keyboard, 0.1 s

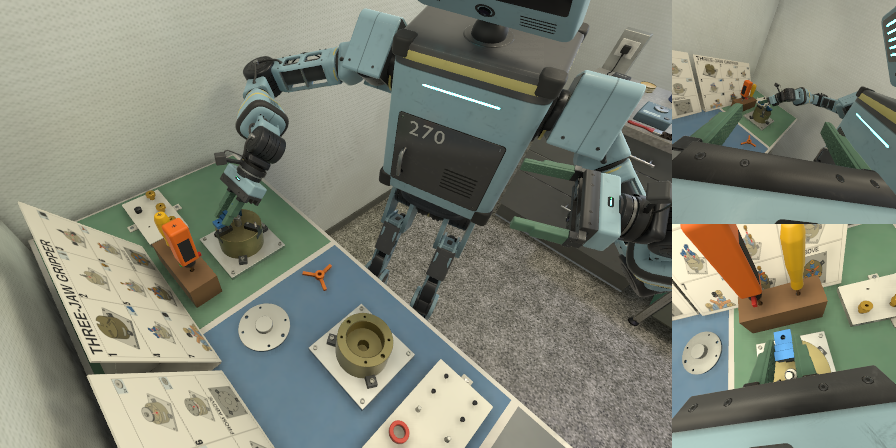R -245 636 599, -51 72 -48, -68 0 73, 24. L 319 353 408, -92 7 39, 37 -23 90, 110. Base. Camera 771, 4 73 68, 100 -5 0

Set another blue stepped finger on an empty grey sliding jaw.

R> a1 f2 x23
